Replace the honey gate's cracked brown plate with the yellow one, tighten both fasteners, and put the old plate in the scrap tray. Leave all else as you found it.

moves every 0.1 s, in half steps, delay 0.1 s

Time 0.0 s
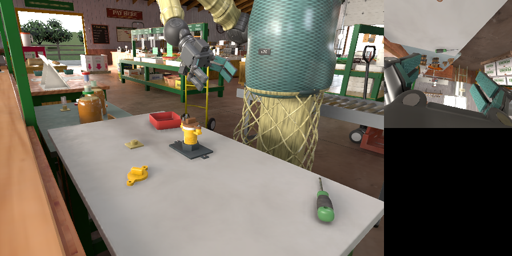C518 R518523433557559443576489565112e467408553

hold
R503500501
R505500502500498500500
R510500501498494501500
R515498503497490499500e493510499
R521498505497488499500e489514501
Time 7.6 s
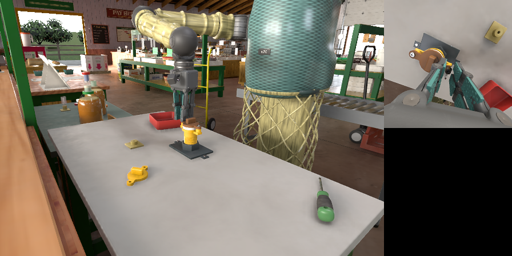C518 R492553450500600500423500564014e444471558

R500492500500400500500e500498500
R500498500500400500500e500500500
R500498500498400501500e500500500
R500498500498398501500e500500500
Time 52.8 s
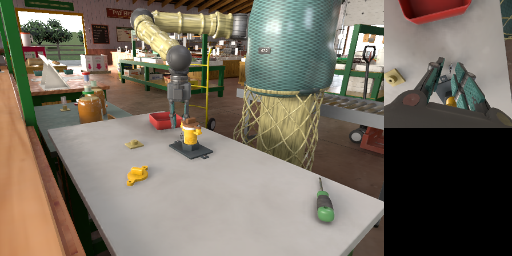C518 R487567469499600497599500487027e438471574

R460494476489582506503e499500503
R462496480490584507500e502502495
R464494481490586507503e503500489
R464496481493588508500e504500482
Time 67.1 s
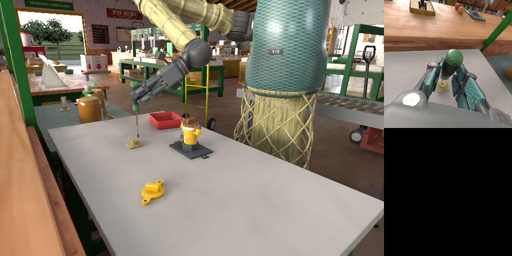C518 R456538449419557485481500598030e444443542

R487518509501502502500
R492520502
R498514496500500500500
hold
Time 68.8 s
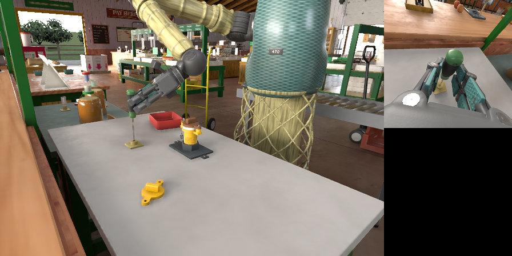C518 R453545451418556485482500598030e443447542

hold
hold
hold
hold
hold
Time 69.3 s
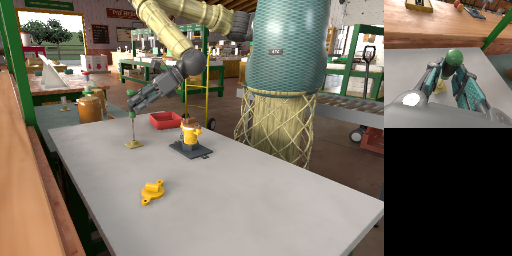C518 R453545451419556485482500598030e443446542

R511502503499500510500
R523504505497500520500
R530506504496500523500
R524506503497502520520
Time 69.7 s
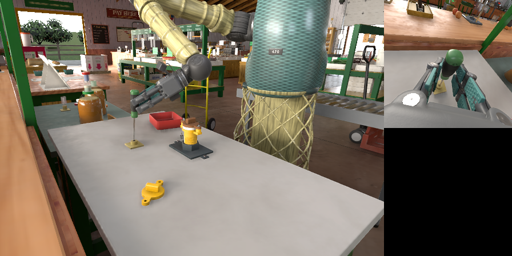C518 R456545451414548484482500598030e444447538

R514504501498502513500
hold
hold
R501498502501500497500
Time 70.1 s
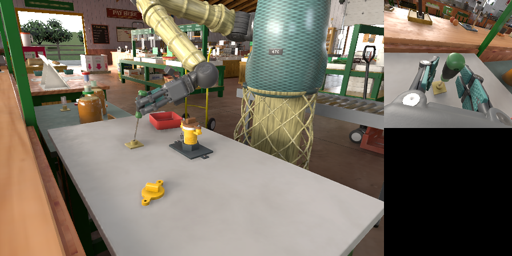C518 R458546452410541484482500598050e447448532

R500498500503500489500
R499498498505500479500
R497498499504500470500
R497498499505500463500
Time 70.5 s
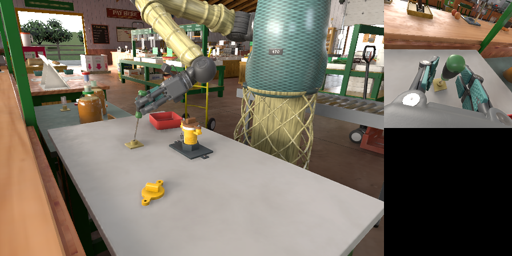C518 R458546451415551485482500598050e446447535

R497496499508500459500e470502566
R497494499508500457500
R497496499508500457500
R496494497507498458500
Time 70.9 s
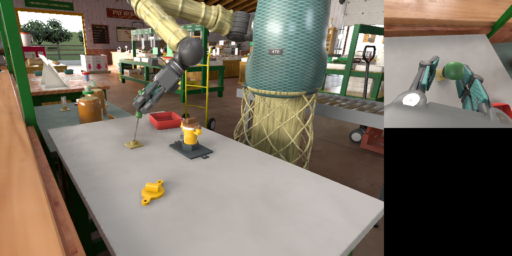C518 R458545451434575489483500598050e440447548

R497496499508498457500
R499496498507500458500
R499496498507500462500
R497496499505500468500e488518529
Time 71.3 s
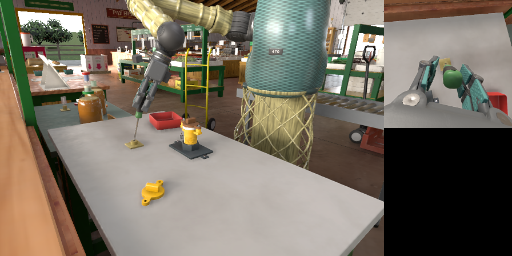C518 R457544451460592493482500598050e437448558

R500498500504500473500
R500498500505500479500
R500498500503500489500
R502500499
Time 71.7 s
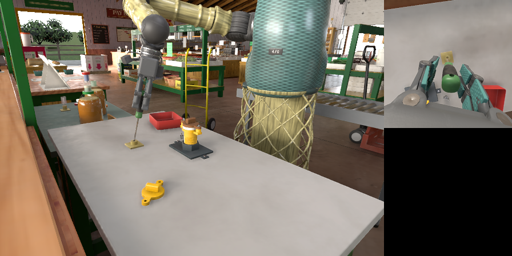C518 R457544451478597496482500598050e435450562

hold
hold
R496498502498500496490
R495496503498500492465
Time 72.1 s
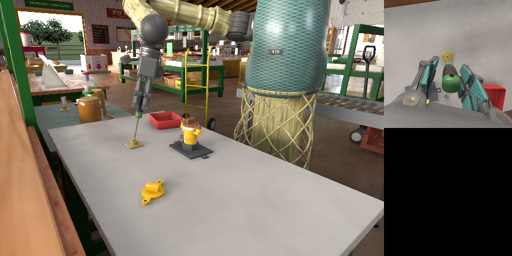C518 R457544451478598496482500598049e435451562

R496496502498498492500
hold
R503500501500500500500
hold
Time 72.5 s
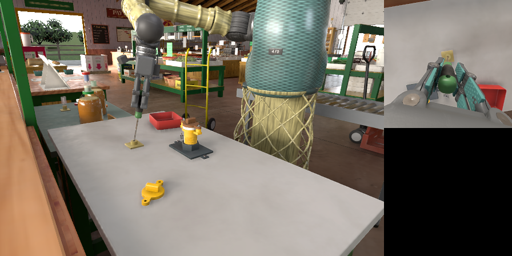C518 R456544451482598495482502598028e435451565

R502498499
hold
hold
hold
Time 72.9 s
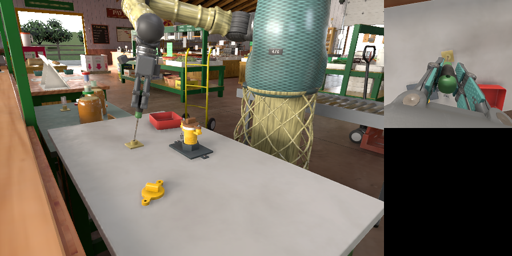C518 R456544451482598495482501598028e435451565

R503498501
hold
R503498501
R504498500
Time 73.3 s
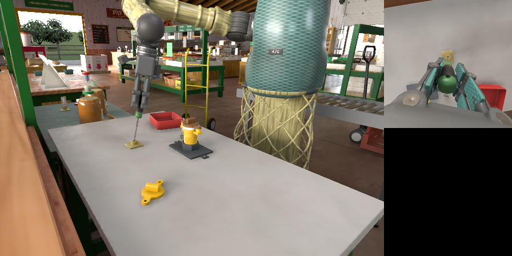C518 R456544451482598495482502598028e435451565

hold
hold
R503498501
hold
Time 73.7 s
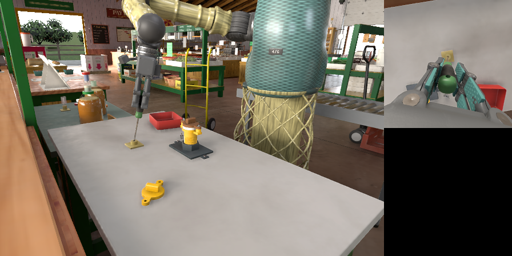C518 R456544451481598495482501598028e435451564

R503490501
R505476502
R508466502
R510464501e500490509
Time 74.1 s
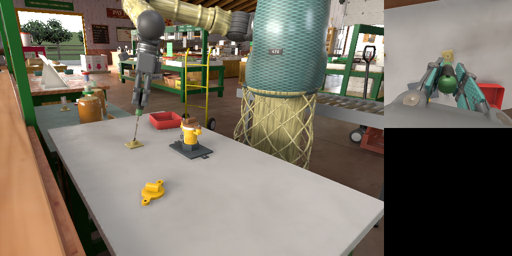C518 R457541452482598495482502598028e435450565

R511460499499502498500e502490504
R516454496501506497500e504486498
R528444489501514497500e508476486
R544436481502522495500e512472473
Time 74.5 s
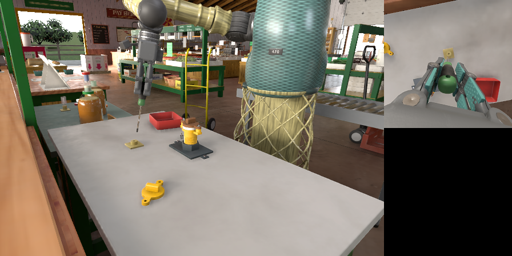C518 R459532451483599496485502599028e435447566

R555426475502528492500e517466464
R563420473502534492500e520460462
R571426471500538491500e524462455
R585440468499544489500e525468450
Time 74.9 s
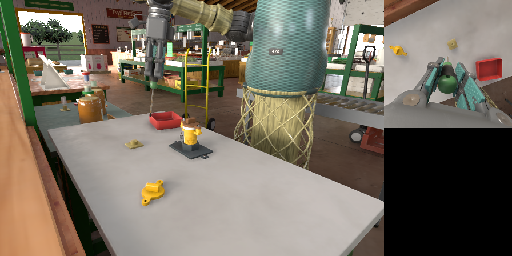C518 R471516446488599500508501600028e438440559

R591464466499546489500e525478445
R594494467499544489500e523488446
R585518472499538489500e519498451
R571530480498530492500e515504460
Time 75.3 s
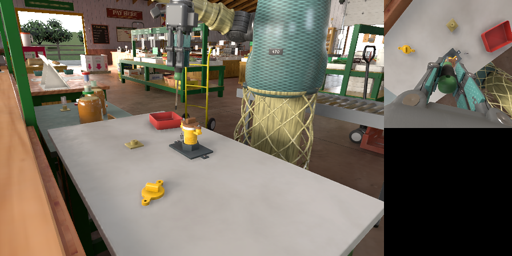C518 R491510439496600501540500592028e444435548

R558532485496524493500e511508469
R544526490497518495500e508508477
R530518493498512496500
R514508497499506498500
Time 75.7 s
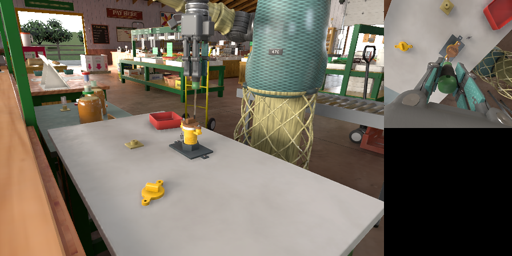C518 R502517436500600500555500584028e447436540

hold
hold
hold
hold
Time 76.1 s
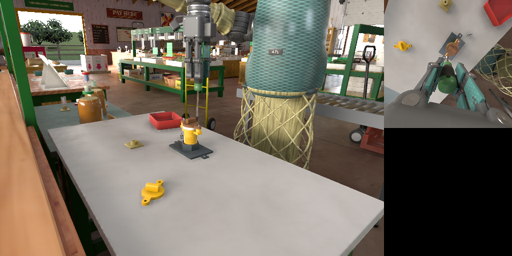C518 R503517435501600500556500583028e447436540

R500500500
hold
hold
R500500500
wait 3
Re491524500
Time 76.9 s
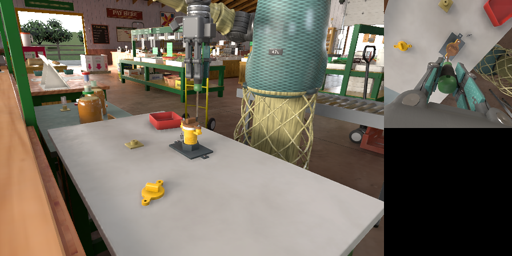C518 R503517435501600500556500583028e447436540

Re484550500
Re484556500
Re485556501
Re487554500
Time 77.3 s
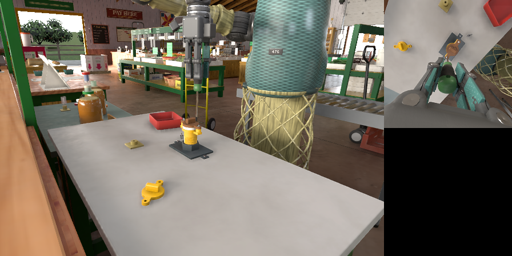C518 R502517435501600500556500583028e444444540

Re490550499
Re493554495
Re492556498
R500500500e494558497
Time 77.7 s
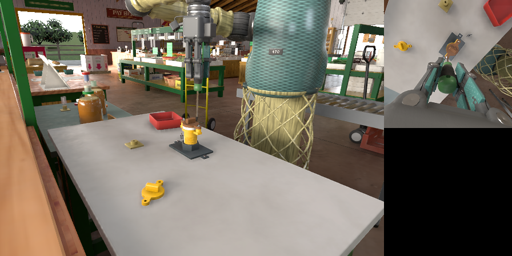C518 R503517435501600500556500583028e442456539

Re497552495
Re499552494
Re501546493
R500500500
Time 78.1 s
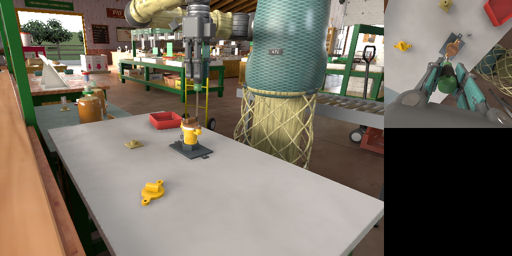C518 R503517435501600500556500583028e441467539

hold
hold
hold
hold
R509508495
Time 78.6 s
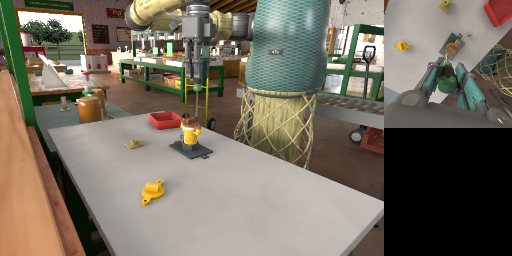C518 R502517435500600500556500583028e441470539

R514514492
R512516493501500502500
R505512497
R500510500500490500500e500508500
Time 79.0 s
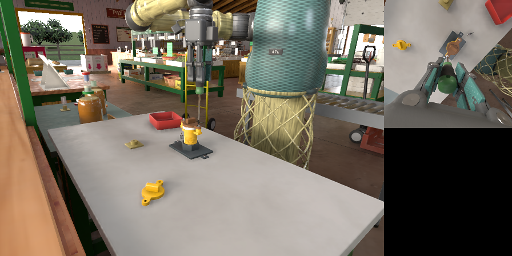C518 R504520434500600500556500583028e442471537

R498508501500474500500e497512504
R498508501500448500500e500506500
R499508498501424502500e501504497
R499508498501412502500e500506500
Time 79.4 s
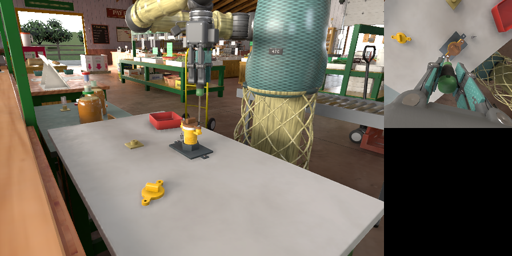C518 R504521434501600500538500593028e442472537

R499508498500410500500e500502500
R500508500498408501500e500510500
R501508497498410501500e500506500
R501508497500410500500e500504500
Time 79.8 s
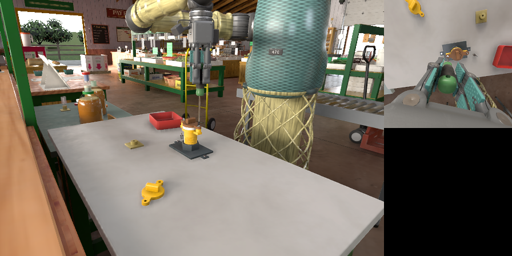C518 R504521434500600500473500596028e442473537

R501506497500410500500e500502500
R502506499498408501500e500504500
R502506499497408499500e500508500
R502506499499410498500
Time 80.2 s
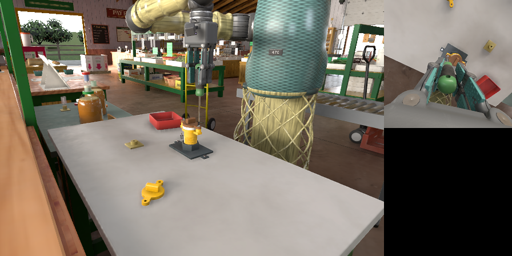C518 R504521434500600500419499559028e442473536

R504506498499410498500e500506500
R504506498500408500500
R504506498499408498500e500506500
R504506498499410498500e500512500
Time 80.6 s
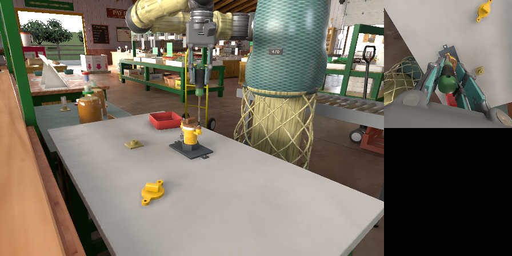C518 R504521434499600500400499495028e442473536

R504506500499416498500
R503506501499446498500
hold
R502508499501496497500
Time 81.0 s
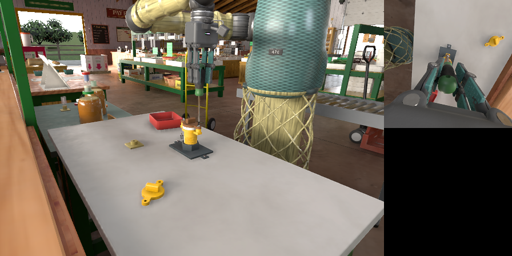C518 R505521434499600500418499443028e442473536

hold
hold
R502506499501458497500e497514504
R500506500501416497500
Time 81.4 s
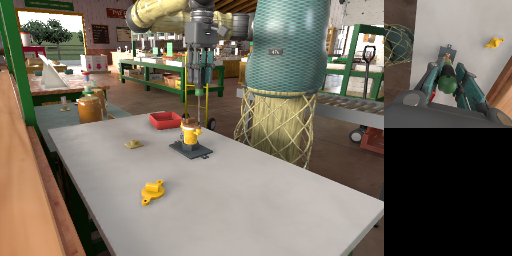C518 R504521434499600500419499442028e442473536

R500506500501400497500e497510504
R501506502499398498500
R503506501500396500500e498510501
R503506501500398500500
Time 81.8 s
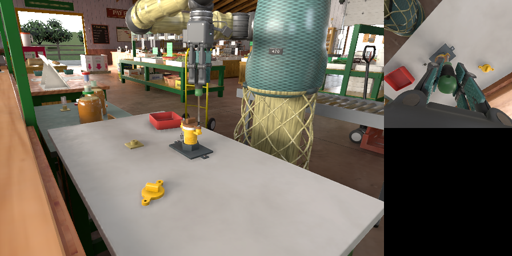C518 R504521434500600500473500404028e442473536

R503506501502398499500e499508498
R501506502502398499500
R501506502500398500500e500504500
R501506502502398499500e500508500
